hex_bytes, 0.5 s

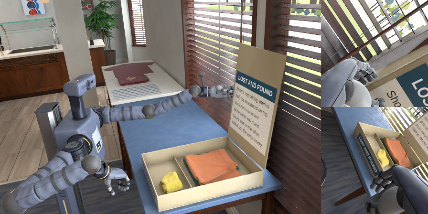R -253 761 974, 0 100 0, 61 0 79, 26, tips 15 26 124, 21 67 125, 4 68 125, -12 67 122, -28 70 109. L 374 556 1525, 79 -1 -62, -61 -15 -78, 44, tips 15 -17 124, 21 -76 125, 4 -77 125, -13 -77 122, -27 -79 109. Base. Camera 938, -3 38 93, 100 9 0

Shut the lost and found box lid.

800800800800800800B9D80080080080080080080080080080080080080080080080184985C8008008008B9800800800800800800800800800800800800800800800800800800
